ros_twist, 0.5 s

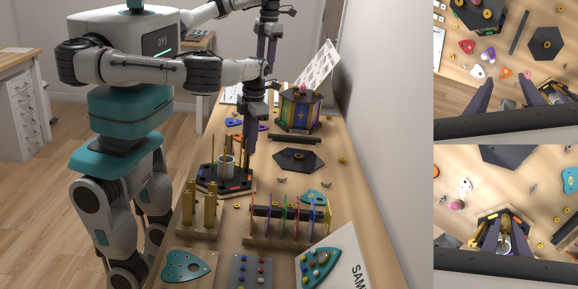R 398 97 108, 0 0 -100, 69 -72 0, 25. L 350 390 287, -1 0 -100, 69 -72 0, 61. Base. Camera 691 -968 683, -31 83 -46, 93 37 4

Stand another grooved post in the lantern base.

right_twist: {linear: {x: 0.000, y: 0.000, z: -0.011}, angular: {x: 0.00, y: 0.00, z: 0.00}}
right_gripper: {position: 0.040}
left_twist: {linear: {x: 0.000, y: 0.000, z: 0.000}, angular: {x: 0.00, y: 0.00, z: 0.00}}
left_gripper: {position: 0.061}
cmd_vel: {linear: {x: 0.000, y: 0.000}, angular: {z: 0.000}}
